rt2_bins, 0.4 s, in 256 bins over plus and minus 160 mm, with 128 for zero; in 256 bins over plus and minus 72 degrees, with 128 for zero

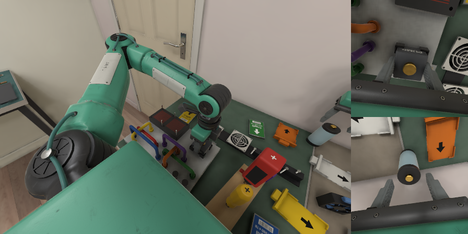R 743 -167 120, 21 0 -98, -1 100 0, 65. L 378 166 53, 0 1 -100, 100 2 0, 55. Base. Camera 112 55 475, 51 48 -71, 68 -73 0

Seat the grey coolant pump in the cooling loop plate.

0 128 128 128 128 128 128 104 128 128 135 127 128 128 92 128 128 128
